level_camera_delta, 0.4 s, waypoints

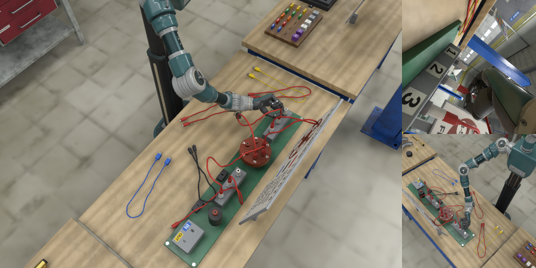R 293 1255 875, 74 5 -67, 67 -3 74, 0, tips 16 36 106, 19 53 109, 7 45 63, -10 43 56, -22 41 51. Base. Camera 2181, -4 85 53, 100 5 0

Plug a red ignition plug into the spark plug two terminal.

R497498500500500500513t501491501i498516499m500498511r500497509l501498508 B500500500
